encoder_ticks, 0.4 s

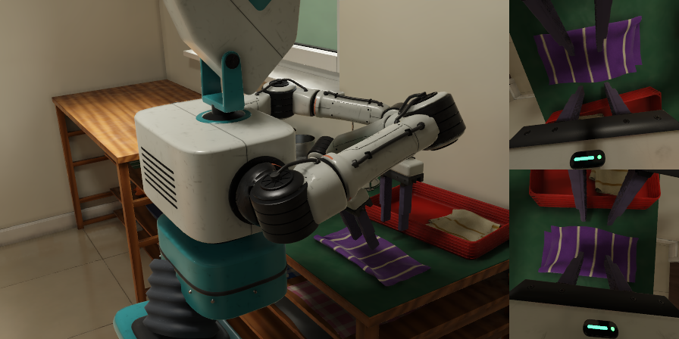R joints 106 3 -113 110 -107 72 111, 425 28 52, 42 -1 -91, 1 -100 1, 51. L joints 93 12 -97 72 95 -86 -119, 522 35 69, 0 0 -100, -1 100 0, 50. Torso joints 311. Base. Camera -364 -935 702, 44 83 -35, 87 -48 -5
3255,2085,763,3301,829,2866,3310,51,3109,2181,949,2873,3127,1074,697,50,311,0,0,2048

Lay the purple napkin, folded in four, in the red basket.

3252,2083,764,3297,826,2863,3310,51,3107,2175,950,2867,3124,1076,694,50,311,0,0,2048
